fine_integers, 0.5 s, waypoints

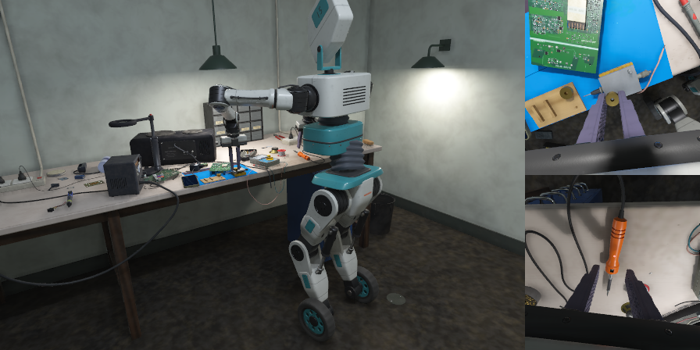R 425 -227 78, 36 -14 -92, 37 93 0, 46. L 457 262 49, 0 0 -100, -44 -90 0, 21. Base. Camera -920 1299 566, 71 -63 -31, -67 -74 -4
42473,-22667,7791,5196,27045,-1006,4594,45746,26187,4932,-30582,7153,75,2129,0,0,0

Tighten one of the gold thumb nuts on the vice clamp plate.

42460,-22662,7755,5197,27049,-1005,4594,45780,26089,4931,-30348,8083,74,3630,1,-2,1
